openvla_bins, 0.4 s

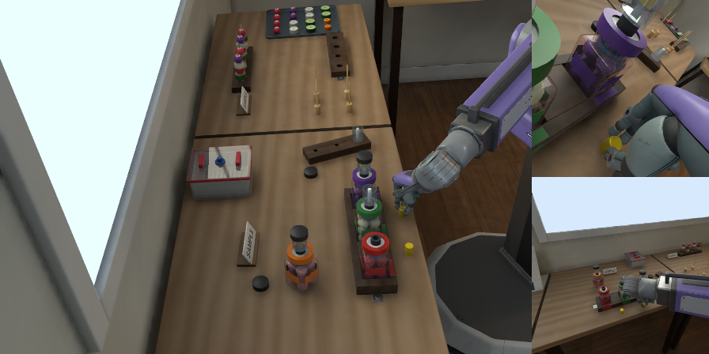R 343 75 1498, 8 77 64, -31 -59 75, 11, tips 15 34 121, 23 60 122, 6 60 123, -8 29 71, -16 30 62. Base. Camera 1071, -9 -77 -64

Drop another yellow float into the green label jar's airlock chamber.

126 116 117 128 127 127 0 127 128 128 128 128 128 128 128 128 128 127 124 128 129 126 128 128 128
